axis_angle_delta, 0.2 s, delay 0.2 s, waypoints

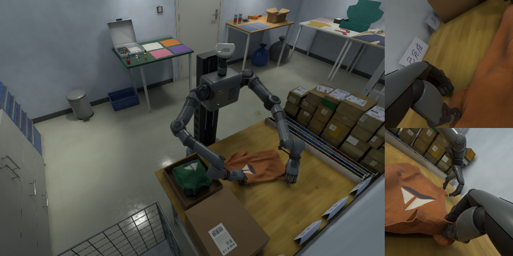R 630 -255 39, 20 38 -90, 43 80 43, 0, tips 15 40 124, 24 52 126, 6 53 125, -13 48 121. L 761 5 30, 3 4 -100, -67 74 1, 34, tips 17 -21 123, 26 -72 124, 6 -72 124, -15 -73 121. Base. Camera 1048 -859 1103, -63 38 -68, 52 85 0

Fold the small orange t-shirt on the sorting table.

right position: 0.0 0.0 0.0; rotation: 0.04 -0.42 -0.91 0.1; thumb: 0.6 3.1 -1.5; index: -0.2 -2.1 -1.0; middle: 0.0 -1.0 -0.5; ring: 0.0 0.0 0.0
left position: 0.0 -0.1 -1.6; rotation: 0.07 -0.88 0.47 0.2; gripper: 3.4; thumb: 0.0 0.0 0.0; index: 0.0 0.0 0.0; middle: 0.0 0.0 0.0; ring: 0.0 0.0 0.0
